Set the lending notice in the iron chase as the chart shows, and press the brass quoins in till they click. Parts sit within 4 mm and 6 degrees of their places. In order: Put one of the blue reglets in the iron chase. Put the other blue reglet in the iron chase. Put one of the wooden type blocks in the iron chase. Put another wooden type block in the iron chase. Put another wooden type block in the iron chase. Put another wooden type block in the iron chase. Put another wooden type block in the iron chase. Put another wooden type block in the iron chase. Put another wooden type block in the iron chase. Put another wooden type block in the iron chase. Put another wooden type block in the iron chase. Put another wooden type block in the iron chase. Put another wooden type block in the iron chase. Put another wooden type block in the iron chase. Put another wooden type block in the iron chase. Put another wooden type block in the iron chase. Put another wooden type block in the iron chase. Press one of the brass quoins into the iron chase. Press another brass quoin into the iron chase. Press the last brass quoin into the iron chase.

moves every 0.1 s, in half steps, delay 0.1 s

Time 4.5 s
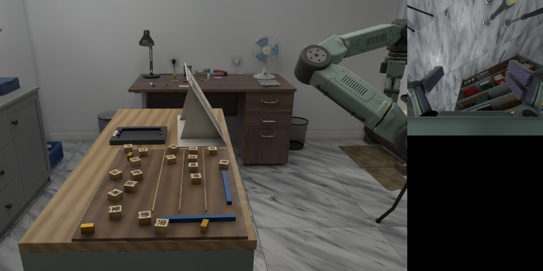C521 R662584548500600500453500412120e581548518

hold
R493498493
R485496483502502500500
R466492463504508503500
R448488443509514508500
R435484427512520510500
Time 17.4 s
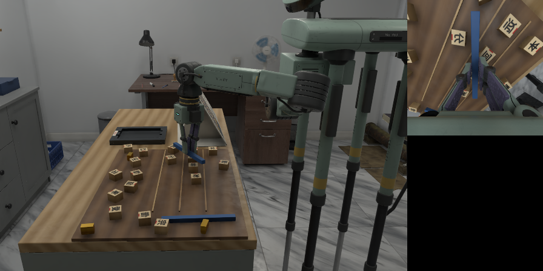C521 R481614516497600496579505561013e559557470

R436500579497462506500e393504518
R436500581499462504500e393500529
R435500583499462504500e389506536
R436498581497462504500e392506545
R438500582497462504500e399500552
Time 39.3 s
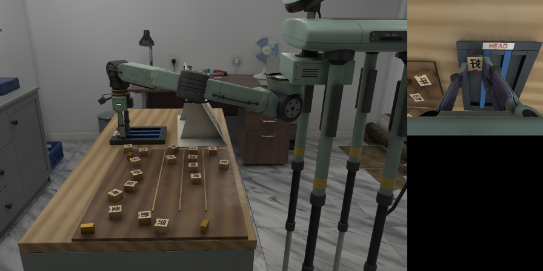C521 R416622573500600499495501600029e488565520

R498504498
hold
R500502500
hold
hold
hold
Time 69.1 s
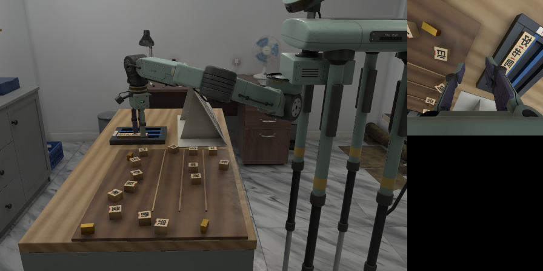C521 R437614551499600500448500585042e508559494

R497500438500460500500e523500478
R497500438500460500500
R499502441500462500500
R499500441498462500500
R499500439498460498500
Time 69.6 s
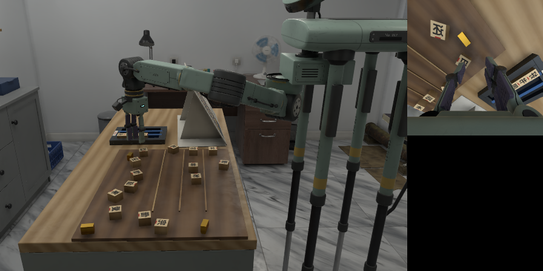C521 R437614535499600500422500562042e514559488

R497500438500460500500
R497500440500462500500
R499500441500462500500
R499500441500462500500
R497500440500460500500
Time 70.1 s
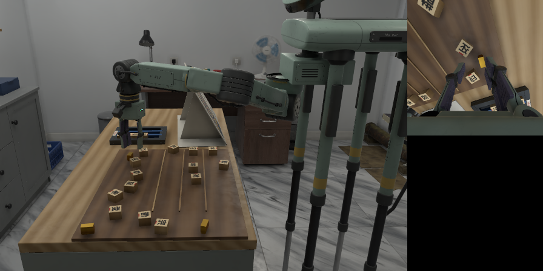C521 R436614517500600500404500527042e520558485

R497500440500460500500
R497500440498462500500
R499500439498462500500
R499500441500460500500
R497500440500462500500
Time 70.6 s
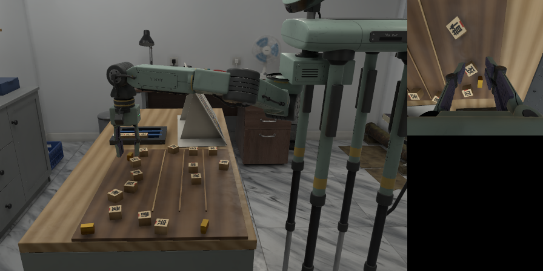C521 R436614504500600500400500496042e523557483

R497500438500460500500
R497500440500460500500
R499500441498462502500
R499502441498462500500
R497500438500460500500
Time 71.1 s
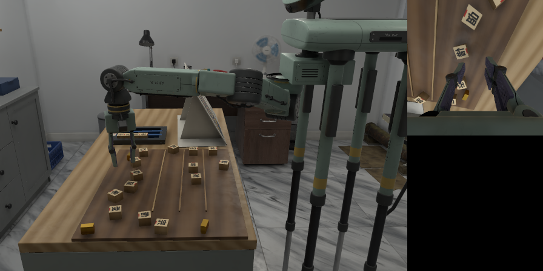C521 R435614488500600500408500462042e525557481

R497500438500460500500
R499500441498462500500
R499500443498462500500
R497502440500460502500
R497504438500460502500
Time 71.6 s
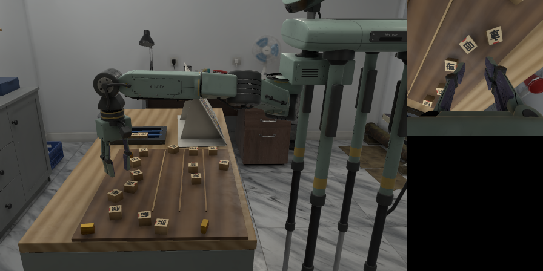C521 R434614472500600500427500431042e524559481

R497506438500464500500
R497508438498468500500
R499516453498480500500
R499518471
R500512488
